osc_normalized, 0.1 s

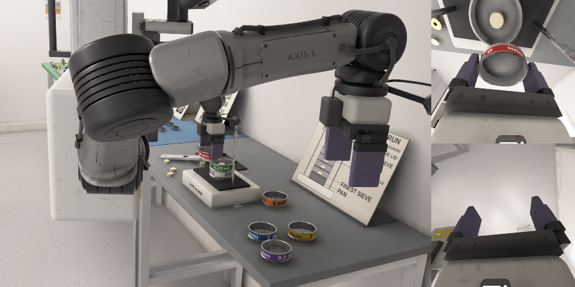R 386 -470 483, 0 0 -100, 0 -100 0, 94. L 311 535 167, 0 -1 -100, 31 -95 1, 81. Base. Camera 107 -1139 721, 12 95 -30, 99 -11 5

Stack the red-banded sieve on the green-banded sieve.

[0.000, 0.000, 0.000, 0.000, 0.000, 0.000, -1.00, 0.079, 0.066, -0.010, 0.000, 0.000, 0.000, -0.52, 0.000, 0.000, 0.000]
